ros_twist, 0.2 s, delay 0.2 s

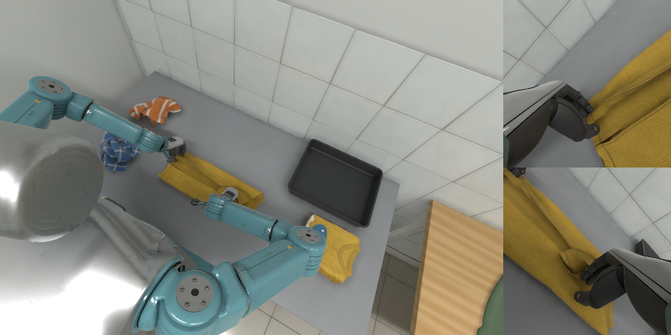R 363 -126 810, -13 0 -99, 99 0 -13, 24, tips 15 27 124, 21 66 125, 4 66 126. L 456 174 808, -13 0 -99, -99 0 13, 24, tips 15 -27 124, 21 -67 125, 4 -67 125. Base. Camera 107 -290 1692, 45 16 -88, 45 -89 7

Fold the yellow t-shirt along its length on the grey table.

right_twist: {linear: {x: -0.053, y: 0.002, z: -0.005}, angular: {x: 0.02, y: 0.00, z: 0.00}}
right_gripper: {position: 0.024}
right_thumb: {thumb_x: 0.000, thumb_y: 0.000, thumb_z: 0.000}
right_index: {index_x: 0.000, index_y: 0.000, index_z: 0.000}
right_middle: {middle_x: 0.000, middle_y: 0.000, middle_z: 0.000}
left_twist: {linear: {x: -0.049, y: 0.000, z: 0.001}, angular: {x: 0.01, y: 0.07, z: 0.00}}
left_gripper: {position: 0.024}
left_thumb: {thumb_x: 0.000, thumb_y: 0.000, thumb_z: 0.000}
left_index: {index_x: 0.000, index_y: 0.000, index_z: 0.000}
left_middle: {middle_x: 0.000, middle_y: 0.000, middle_z: 0.000}
cmd_vel: {linear: {x: 0.000, y: 0.000}, angular: {z: 0.00}}
